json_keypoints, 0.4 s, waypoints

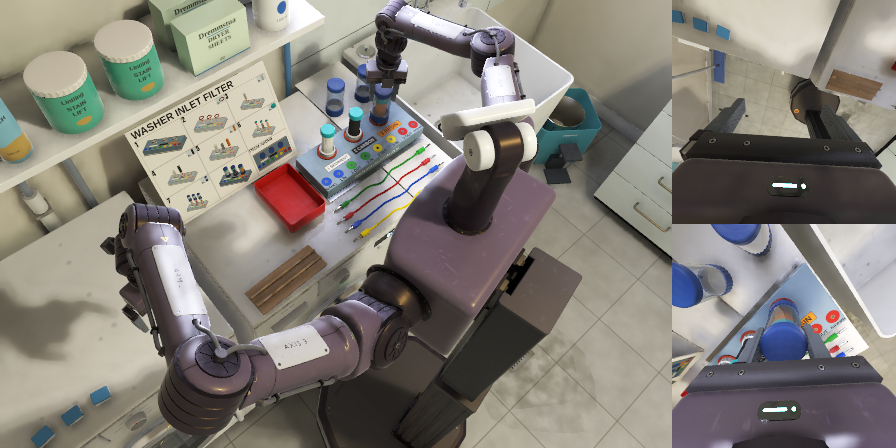R 520 -511 143, 0 -1 -100, -78 -63 0, 54. L 438 366 327, 0 0 -100, 0 -100 0, 110. Base. Camera -34 510 1320, 28 -43 -86, -79 -61 5
{"right": {"points": [519.8, -509.8, 262.6, 548.5, -487.1, 142.4, 490.9, -534.0, 142.8]}, "left": {"points": [438.3, 366.1, 446.7, 438.1, 301.3, 326.6, 438.2, 431.3, 326.8]}, "base": [0.0, 0.0, 0.000]}

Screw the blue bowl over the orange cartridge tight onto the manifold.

{"right": {"points": [520.0, -509.7, 262.4, 560.9, -493.6, 142.2, 478.1, -527.0, 142.7]}, "left": {"points": [438.4, 366.5, 446.2, 438.0, 301.6, 326.2, 438.1, 431.6, 326.3]}, "base": [-0.1, 0.1, 0.000]}
